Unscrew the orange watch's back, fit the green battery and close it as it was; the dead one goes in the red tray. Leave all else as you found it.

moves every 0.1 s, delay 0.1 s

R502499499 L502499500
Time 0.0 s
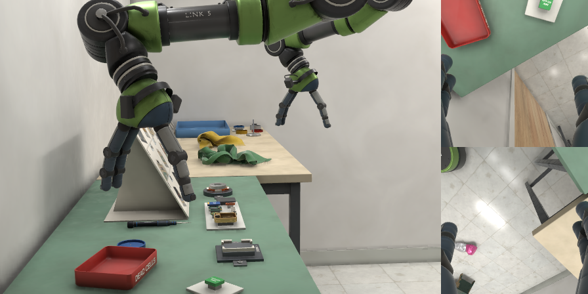C508 R557543655500600500418500558126t500425646i512574647m488574647e605457613 L470543453500600500582500442126t500575645i512426647m488426647e540472471

hold
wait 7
R502499500501500501500t500501500i500499500m500499500 L502499501500501501500t500499500i500501500m500501500
R500503501504500505500t500509500i500491500m500491500 L506500504499503505500t500491500i500509500m500509500
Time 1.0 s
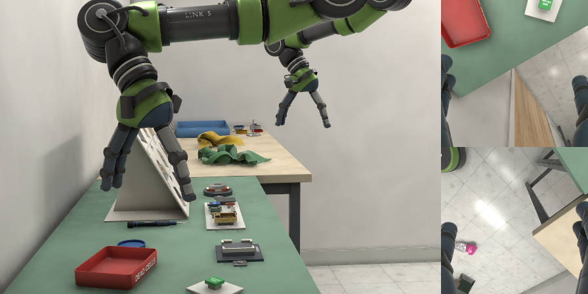C508 R557543655500600500418500558126t500425646i512574647m488574647e605457613 L470543453500600500582500442126t500575645i512426647m488426647e540472471

R498508501508502511500t500512500i500488500m500488500 L512501509498508509500t500488500i500512500m500512500
R497514498511507515500t500511500i500489500m500489500 L523503516497515510500t500489500i500511500m500511500
R497517491512514517500t500510499i500490499m500490499 L533505524497523508500t500489500i500511500m500511500
R498519479509524516500t500511500i500489500m500489500 L544507532497531502500t500489500i500511500m500511500
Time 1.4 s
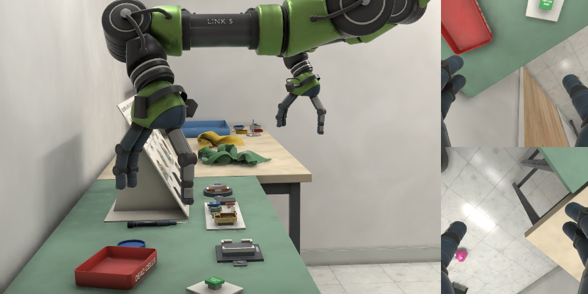C508 R555546655489599509422485561107t500437646i512561647m488561647e611465608 L474544456491600498574505433108t500563646i512438647m488438647e550478473

R500519467503533514500t500511500i500489500m500489500 L550509538498537497500t500489500i500511500m500511500
R502517457496541508500t500512500i500488500m500488500 L553510542498541494500t500489500i500511500m500511500
R504514450490545503500t500511500i500489500m500489500 L554511543498542493500t500489498i500511497m500511497
R505513447486547500500t500511500i500489500m500489500 L554512543499542493500t500489494i500511493m500511493
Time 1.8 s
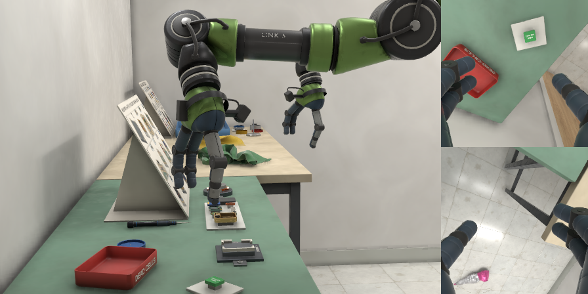C508 R555552644481596519454474585080t500451646i512548647m488548647e623477597 L490547469493600500539502408082t500550646i512451647m488451647e571487478

R506512445485548498500t500511500i500488500m500488500 L555512543499542494500t500488488i500512487m500512487
R506512445486549497500t500512500i500488500m500488500 L555511543500543496500t500488485i500512486m500512486
R507512444488549496500t500504500i500497500m500497500 L556511543500543498500t500489489i500511490m500511490
R507512444490549496500t500515497i500489498m500489498 L556511543500543499500t500494497i500500499m500500499
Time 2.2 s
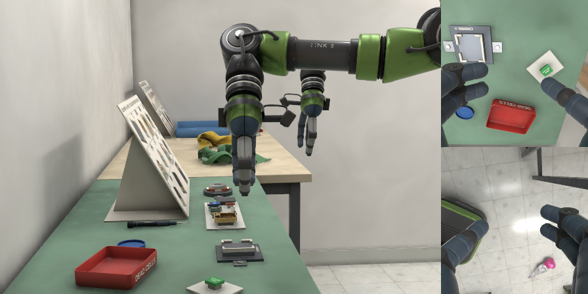C508 R556557626493599511507489599054t500464646i512535647m488535647e630483589 L509552483500600499490499400050t500535633i512467633m488467633e591491478

R507512444491550496500t500503499i500497499m500497499 L556512542500542500500t500495498i500503498m500503498
R506512444493550498500t500514497i500488498m500488498 L555512543501542500500t500496499i500504499m500504499
R507513444495550499500t500497501i500501501m500501501 L555512543501542500500t500492496i500504498m500504498
R507513444497549501500 L555512543502543500500t500483492i500510496m500510496
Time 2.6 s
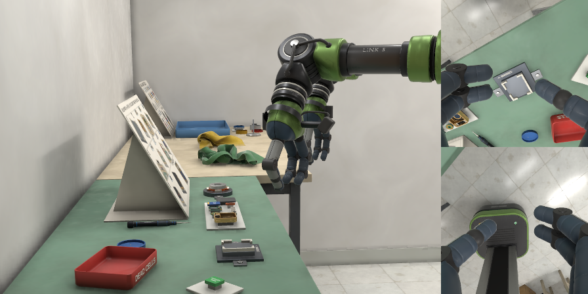C508 R558561607502600503561496579036t500474644i512527645m488527645e640488579 L528556498500600498443499418039t500528630i512472631m488472631e610490470

R507512445498549502500 L555512543501543500500t500497499i500502499m500502499
R507511449499545503500 L555512543502543499500t500504502i500501500m500501500
R505509455499539503500 L556512544501542499500i500498502m500498502
R504507466500530503500 L556512544501542499500
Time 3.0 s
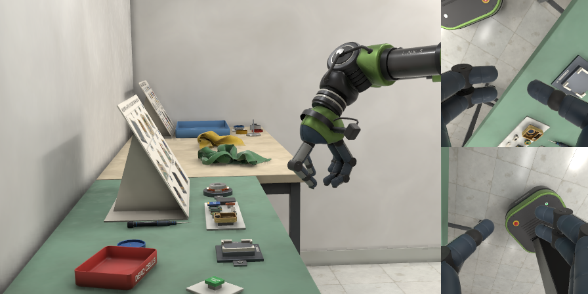C508 R560565589502600500594498535045t500468645i512531647m488531647e654491569 L546560512499600499410499456031t500523628i512475630m488475630e615487456

R502505477500521502500 L554512543501541499500
R502503488 L549511539501538499500
R501501495500505501500 L543510534501533498500
L533507526501524498500
